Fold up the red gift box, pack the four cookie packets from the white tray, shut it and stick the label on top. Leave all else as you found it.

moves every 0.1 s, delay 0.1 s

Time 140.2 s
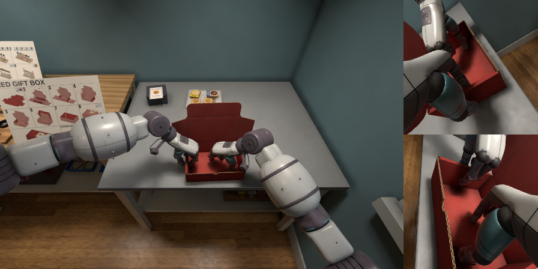C548 R520680368499600501415498553041t523515653i522598655m509555593e599647261 L484675368494600500400494495005t522461653i524426653m509445574e374592305 E500548

Rt499502501i500495501 L498460501499498495500t499512500i497480501m500501511e487482497
L496462501497497495500t500512500i498484501m500500508
Rt499501500i499497500 L487473502494493493500t500512500i499488500m500500506
L480485505491489491500t500509500i500495500
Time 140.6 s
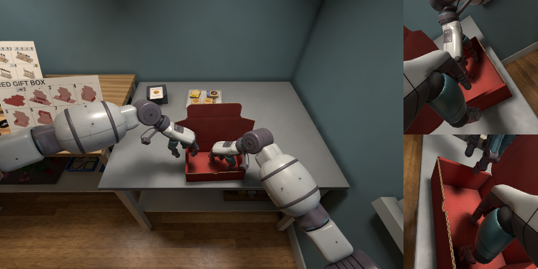C548 R520680368499600502415498553039t522517654i522597656m509555593e599647261 L482659369501600498400501491029t522475653i521406654m509446588e368586303 E500548

L474495506489487489500m500500503
Ri500498499 L474498507489487489500
L474498507489486489500m500500501
Ri500499500 L475499506489486489500
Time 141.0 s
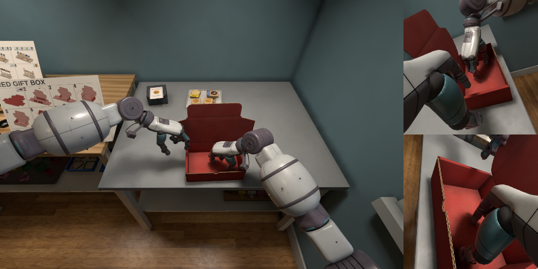C548 R520681368499600502415498553038t522517653i522596655m509555593e599647261 L474655371517598487405513473037t521482653i522402654m509446592e362586296 E500548

Ri499500500 L475499506489487490500
Rt499500500 L476500507489487490500e489502483
L479500507490486489500
Ri500501500 L482501506490486489500
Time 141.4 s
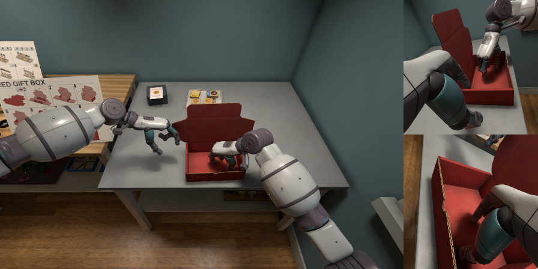C548 R520681368499600501415498553038t521518653i521596654m509555593e599647261 L464653373535591477414521453038t521482653i522402654m509446593e357587288 E500548

L485502505489487490500
R501506499 L488502506489487490500
Ri500501500 L490503507490486490500
Ri500502500 L492504506490486489500
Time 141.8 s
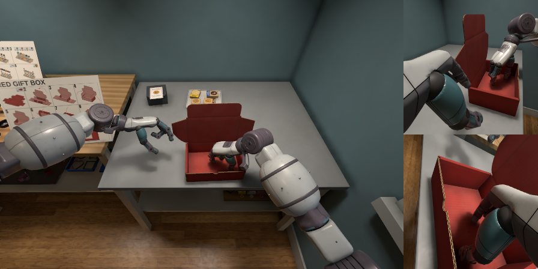C548 R520681368499600501415499553038t521518653i521597654m509555593e599647261 L459652376552581473428524435038t521482653i522402654m509446593e354590282 E500548

L493504506490487489500
Ri500502501 L495504506490487489500
L497504506490486490500
L497505506490486490500e498507489
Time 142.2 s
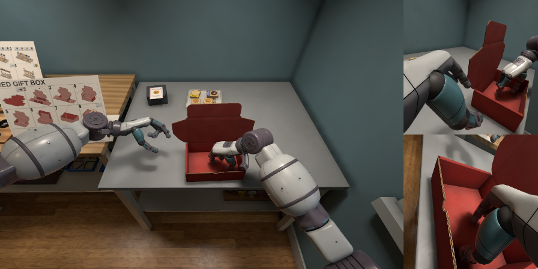C548 R520681368499600501415499553038t521518653i521597654m509555593e599647261 L457652378568568474446524419038t521482653i522402654m509446593e354594277 E500548

Ri500503500 L497504506490486489500e499507490
L497504506490487489500e499509489
Ri500503500 L497505505489487490500e501514486
L498505505490486490500e503518483
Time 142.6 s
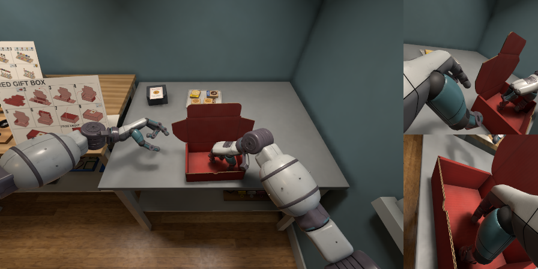C548 R520681368499600501415498553038t521518653i521597654m509555593e599647261 L456652381582554479465518408038t521482653i522402654m509446593e353596273 E500548

Rt501500500i500504500 L498503505490486489500e505522480
L498504505490486489500e507524479
L498505505490486490500e507524479
Ri500504501 L499503505490487490500e506520481
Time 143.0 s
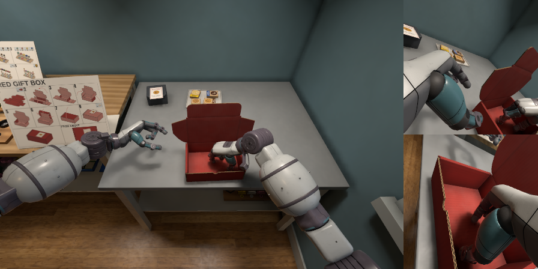C548 R520681368499600501415499553038t521518653i521598654m509555593e599647261 L456653383592538489486507401038t521482653i522402654m509446593e355605266 E500548

L499503503493491493500e504514487
hold
L500500502500498499500
L500501501
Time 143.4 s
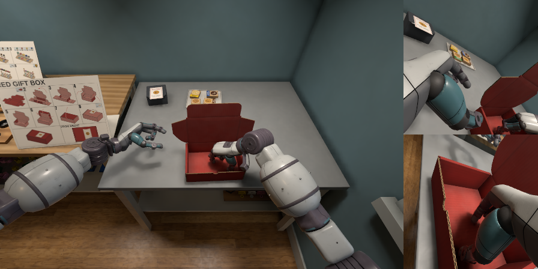C548 R520680368499600502415498553038t522518653i521598655m509555593e599647261 L455653384595531497496500400038t521482653i522402654m509446593e356610261 E500548

hold
hold
Ri499505500 Le506509495
Rt499499501 Le511518491
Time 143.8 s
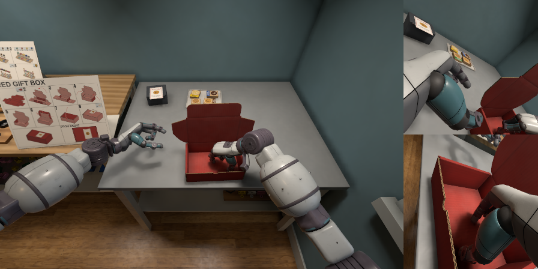C548 R520680368499600502415498553038t522518653i522597655m509555593e599647261 L455653384595530497497500400038t521482653i522402654m509446593e356610260 E500548

Le515523489
Le516523489
Le518524489
Rt500499500 Le520525488
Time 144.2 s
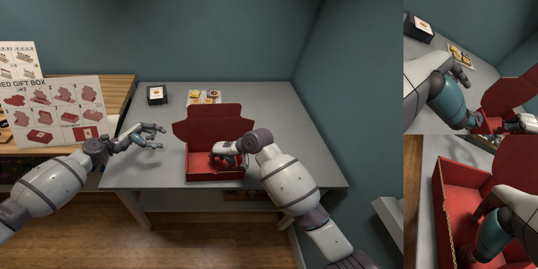C548 R520681368499600501415499553038t521518654i521598655m509555593e599647262 L455653385595530497497500400038t521482653i522402654m509446593e362618256 E500548

Le523527488
Le525527489
Ri500504500 Le528528490
Rt500499499 Le531528491
